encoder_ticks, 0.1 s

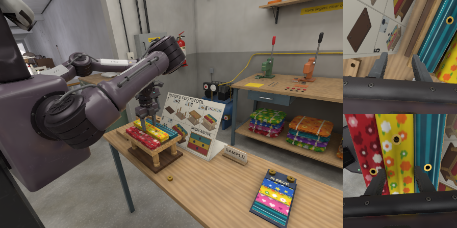R joints 113 17 -115 96 -67 20 -87, 486 -38 179, 1 5 -100, 97 -25 0, 55. L joints 108 2 -126 50 -61 43 58, 640 32 202, 1 -20 -98, -100 -3 0, 46. Torso joints 779. Base. Camera -83 -604 589, 74 54 -41, 55 -83 -10
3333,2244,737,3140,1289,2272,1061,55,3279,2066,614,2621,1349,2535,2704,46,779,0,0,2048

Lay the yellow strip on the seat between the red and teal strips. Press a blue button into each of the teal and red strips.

3329,2242,736,3137,1292,2269,1060,42,3278,2066,613,2620,1349,2535,2703,46,779,0,0,2048
